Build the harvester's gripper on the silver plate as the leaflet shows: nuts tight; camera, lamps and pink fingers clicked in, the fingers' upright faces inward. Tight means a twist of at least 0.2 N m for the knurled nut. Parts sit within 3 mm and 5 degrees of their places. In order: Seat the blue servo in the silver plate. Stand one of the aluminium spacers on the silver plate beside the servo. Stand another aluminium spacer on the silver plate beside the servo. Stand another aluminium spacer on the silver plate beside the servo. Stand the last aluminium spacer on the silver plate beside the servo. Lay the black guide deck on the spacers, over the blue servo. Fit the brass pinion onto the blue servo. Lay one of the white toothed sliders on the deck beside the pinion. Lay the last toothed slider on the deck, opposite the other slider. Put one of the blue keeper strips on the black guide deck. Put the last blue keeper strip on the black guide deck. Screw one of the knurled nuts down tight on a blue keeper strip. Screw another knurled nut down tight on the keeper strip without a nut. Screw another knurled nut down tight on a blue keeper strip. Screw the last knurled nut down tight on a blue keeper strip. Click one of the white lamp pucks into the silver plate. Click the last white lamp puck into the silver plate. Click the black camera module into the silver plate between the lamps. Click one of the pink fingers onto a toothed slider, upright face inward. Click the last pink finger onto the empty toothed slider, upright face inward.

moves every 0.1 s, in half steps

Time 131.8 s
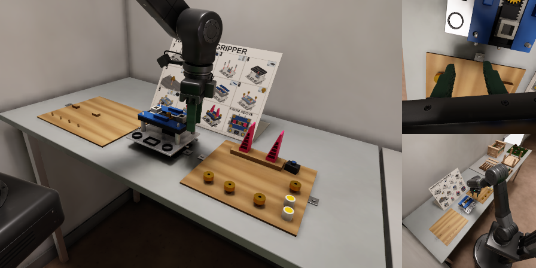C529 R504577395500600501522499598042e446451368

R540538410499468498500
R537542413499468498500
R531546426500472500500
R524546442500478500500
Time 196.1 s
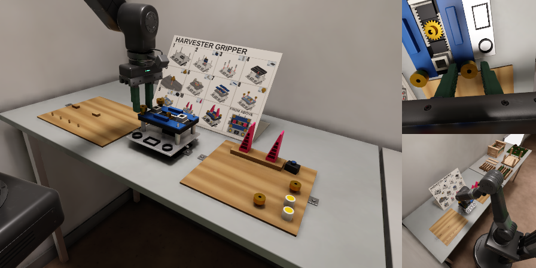C529 R466577420500600500447500415034e426447376

R500498500500388500500
R498498499500388500500
R499500498500388500500
R499498498500388500500
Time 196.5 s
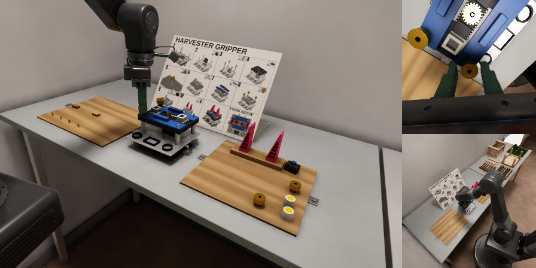C529 R466577420500600500527500404034e426447376

R499498498500388500500
R498498499500388500500
R499500498500388500500
R499500498500388500500
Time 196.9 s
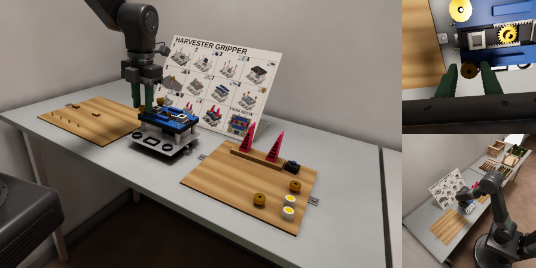C529 R466577420500600500590500455034e426447376

R499498498500388500500
R500498500500388500500
R500498500500388500500
R499498498500388500500
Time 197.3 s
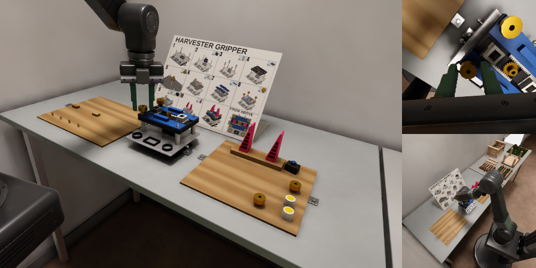C529 R466577420500600500593500536034e426447376

R499498498500388500500
R499500498500388500500
R498500499502388501500
R498498499502388501500
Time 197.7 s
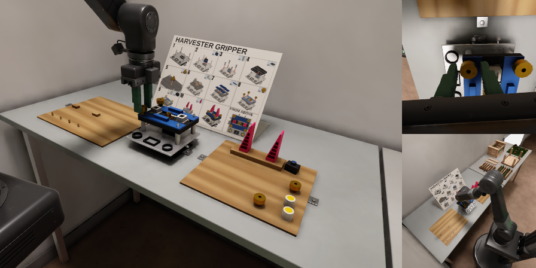C529 R466577420500600500536500593034e426447376

R499498498501388498500
R501498498501388498500
R499498498500388500500
R499498498500388500500
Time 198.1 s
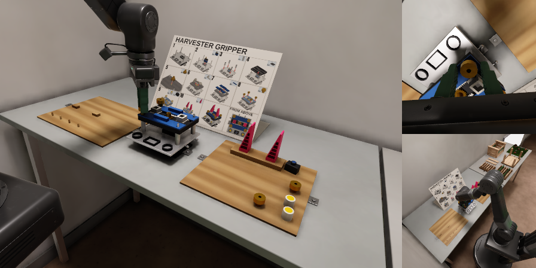C529 R466577420500600500455500589034e426447375

R499500498500394500466
R498500499500432500500
R500498500500472500500
hold
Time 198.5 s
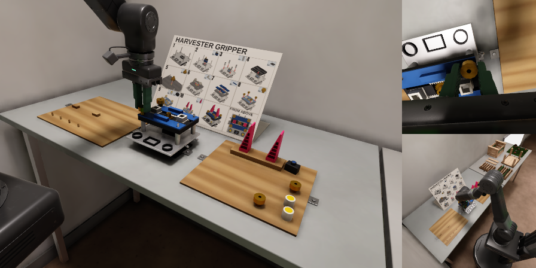C529 R466577420500600500422500563025e426447376

hold
hold
hold
R498498499500546500500
R498498499500592500500
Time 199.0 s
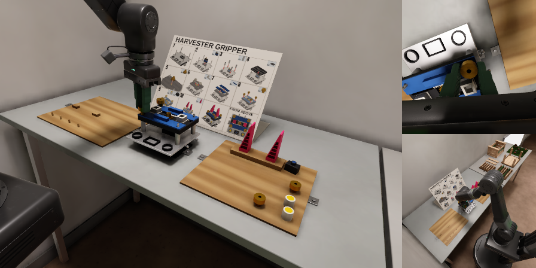C529 R466577420500600500438500579025e426447376

R498498499500612500500
R498498499500614500500
R498498499500614500500
R498498499500612500500
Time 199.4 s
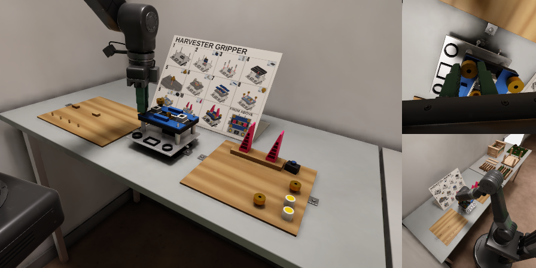C529 R466577420500600500517500598025e426447376

R498498499500612500500
R498498499500612500500
R500498500500614500500
R500498500500614500500
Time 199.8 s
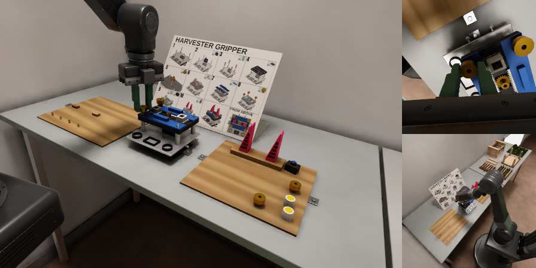C529 R466577420500600500585500553025e426447376

R500498500500612500500
R500498500500612500500
R500498500500614500500
R500498500500614500500
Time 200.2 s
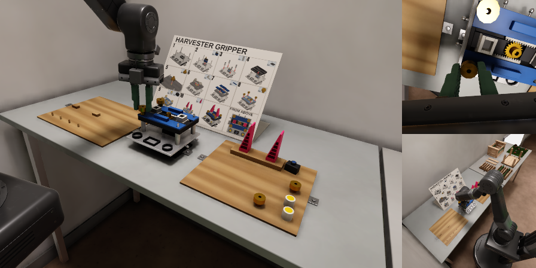C529 R466577420500600500596500473025e426447376

R500496500500612500500
R500496500500612500500
R500496500501612498500
R500496500501614498500
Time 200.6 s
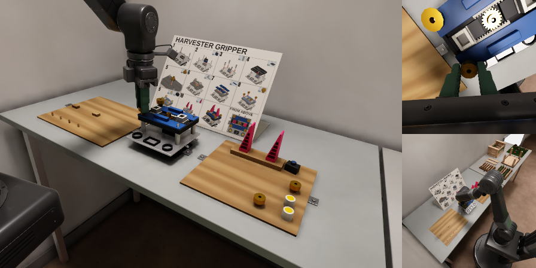C529 R466577420500600500544500410025e426447376

R500496500500614500500
R500496500500612500500
R500496500501612498500
R500496500501612498500
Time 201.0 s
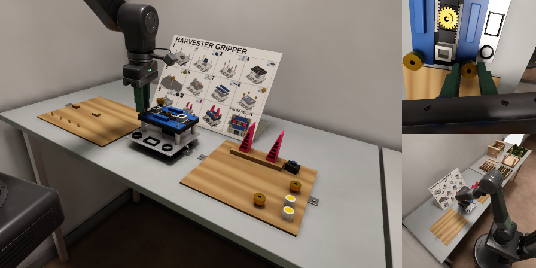C529 R466577420500600500463500407025e426447376

R500496500500612500500
R501496498500612500500
R501496498500614500500
R501496498501614498500
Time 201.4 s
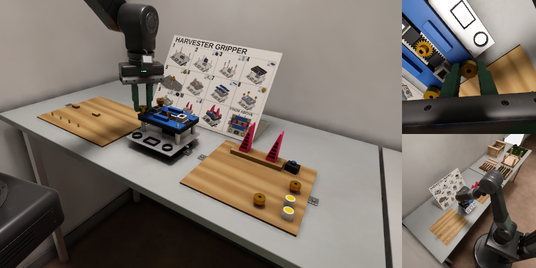C529 R466577420500600500406500466025e426447376

R501496498501612498500
R501496498500604500510
R501496498500566500509
R501496498501524498500
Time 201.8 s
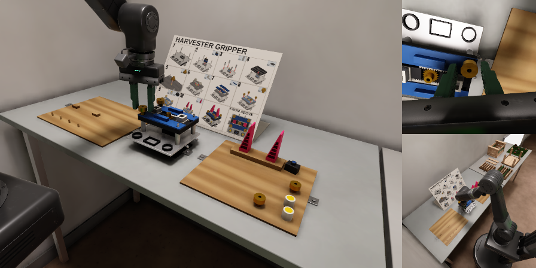C529 R466577420500600500403500525035e426447376

R499498498
R496500499500492500500
R498500499500454500500
R499498498500412500500
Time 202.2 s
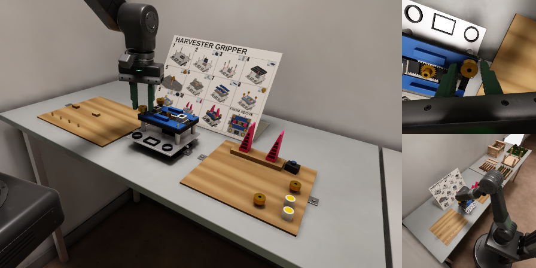C529 R466577420500600500400500502034e426447376

R499498498500392500500
R499498498500388500500
R499500498500388500500
R499500498500388500500
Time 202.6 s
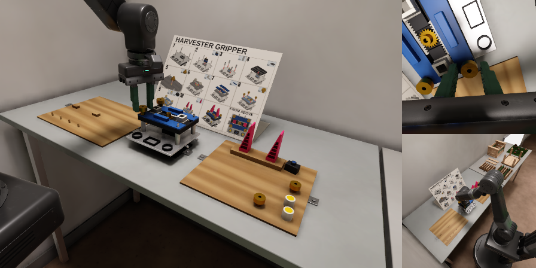C529 R466577420500600500431500428034e426447375

R499498498500388500500
R498498499500388500500
R498498499500388500500
R499500498500388500500
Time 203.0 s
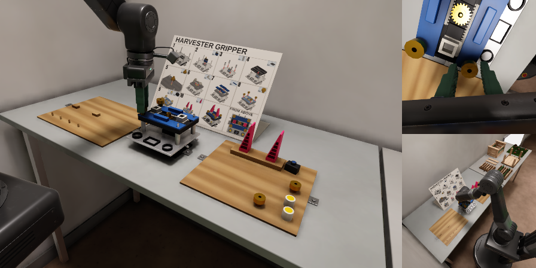C529 R466577420500600500507500400034e426447375

R501498498500388500500
R501498498500388500500
R498498499500388500500
R499500498500388500500
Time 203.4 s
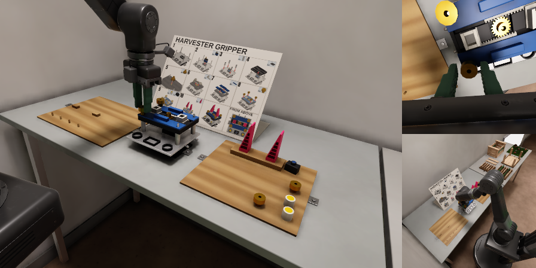C529 R466577420500600500579500438034e426447375

R499500498500388500500
R499498498500388500500
R498498499501388498500
R498498499501388498500
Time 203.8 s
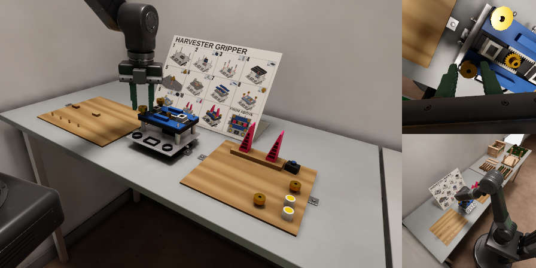C529 R466577420500600501599500517034e426447375

R499498498500388500500
R501498498500388500500
R501500498500388500500
R498500499500388500500
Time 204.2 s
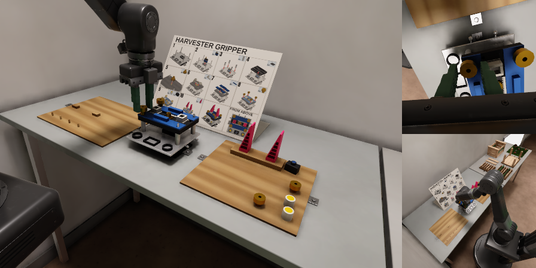C529 R466577420500600500554500584034e426447376

R498498499500388500500
R499498498501388498500
R499498498501388498500
R499498498500388500500
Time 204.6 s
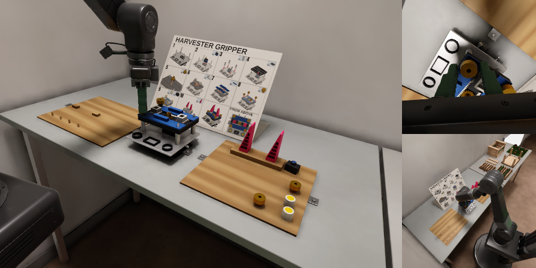C529 R466577420500600500474500597034e426447375

R498498499500388500500
R498500499500396500466
R499500498500432500500
R501498498500472500500
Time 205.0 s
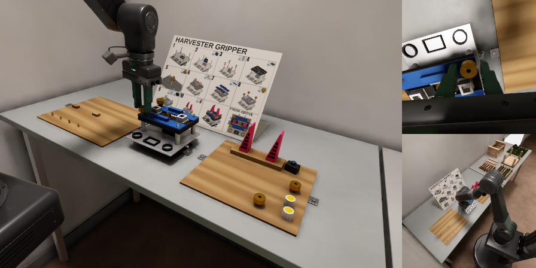C529 R466577420500600500423500564034e426447376

hold
hold
R499500498500500500500
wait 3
R499500498500544500500
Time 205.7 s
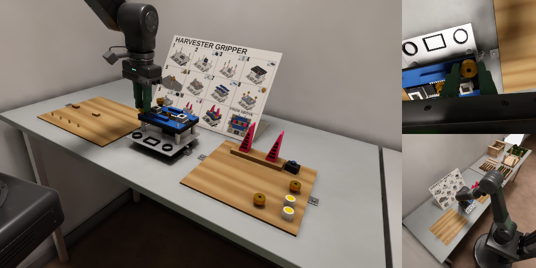C529 R466577420500600500422500563025e426447376

R499500498500588500500
R499500498500606500500
R499500498500608500500
R498500499500608500500
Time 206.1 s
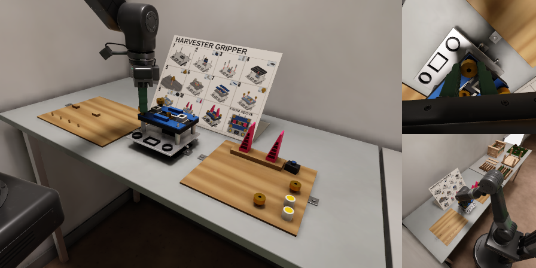C529 R466577420500600500483500599025e426447376

R498500499500608500500
R498500499500608500500
R498498499500608500500
R498498499500608500500
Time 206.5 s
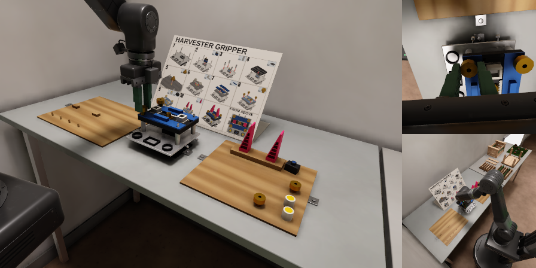C529 R466577420500600500559500581025e426447376

R498498499500606500500
R498498501500590500500
R499498502500574500500
R499498502500566500500
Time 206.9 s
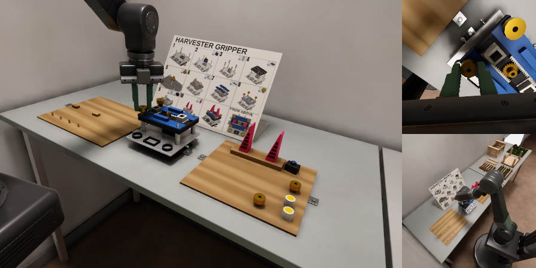C529 R466577420500600500596500527025e426447376

R499498502502564499500
R500498500502566499500
R501498498500566500500
R499498498500564500500
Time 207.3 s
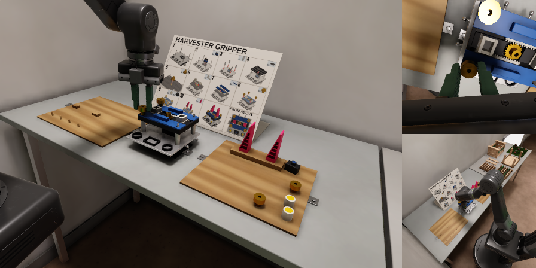C529 R466577420500600500598500479025e426447375

R500498500500564500500
R499498498500564500500
R499500498500564500500
R499500498500566500500
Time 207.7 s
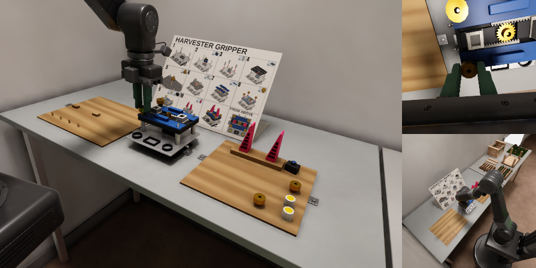C529 R466577420500600500578500438024e426447376

R499498498500490500500
hold
hold
hold
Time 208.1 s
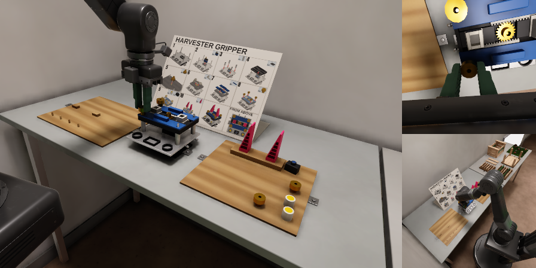C529 R466577420500600500581500441024e426447375

hold
R499498498500532500500
R499498498500566500500
R500498500500582500500
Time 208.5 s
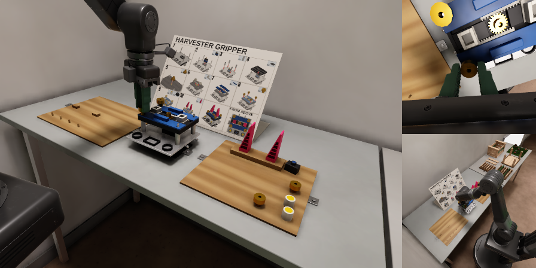C529 R466577420500600500560500420026e426447375

R500498500500578500509
R499498498500550500500
hold
hold
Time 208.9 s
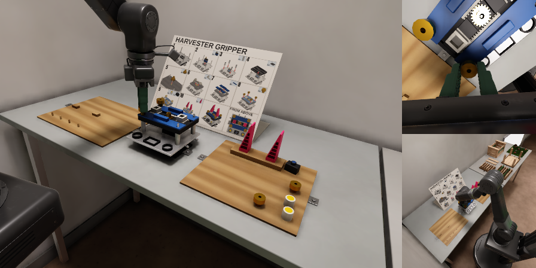C529 R466577420500600500534500406032e426447375

hold
hold
R500500500500496500500
R500500500500466500500
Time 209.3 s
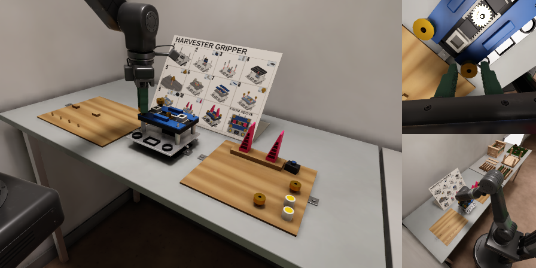C529 R466577420500600500538500407035e426447376

R499500498500434500500
R499498498501420498500
R498498499501418498500
R498498499500418500500
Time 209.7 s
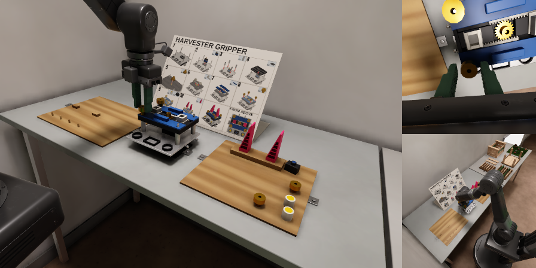C529 R466577420501600500583500444035e426447376

R499498498500424500500
R499498498500452500500
hold
hold
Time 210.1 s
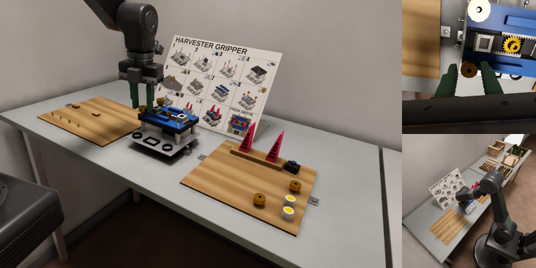C529 R466577420500600500595500470035e426447375

hold
R504484495500500500508
R509468490500498500500
R528468475500490500500
R548478458500482500500
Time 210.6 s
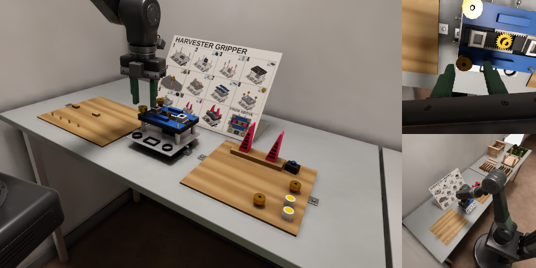C529 R469572418500600500596500473043e426445372

R567492443500474500500
R577500433500470500500
R580508430500468500500
R580512430500466500500
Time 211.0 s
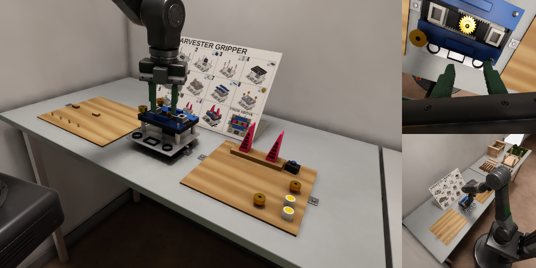C529 R485572404500600501600500494043e434445367

R579516432501466498500
R579518432499466498500
R580520430499466498500
R579522432500466500500
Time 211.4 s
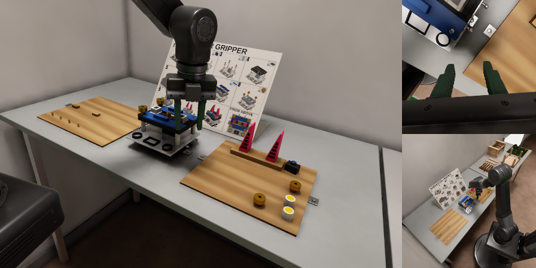C529 R502576390500600500598500520043e445449364

R579524432500466500500
R579524434499466498500
R577526433499466498500
R577528433501466498500
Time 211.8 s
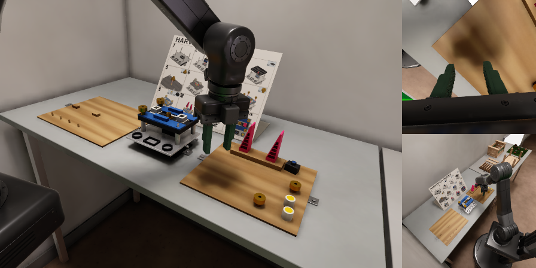C529 R520581376500600500590500544043e459455360

R575530433501466498500
R572530436499468498500
R563530444498472499500
R554530454500478500500
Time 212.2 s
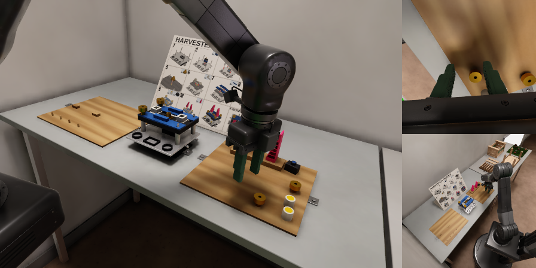C529 R535588362499600500577500564043e472462355

R540528466501486498500
R526524477
R512514489499498498500
R503504497
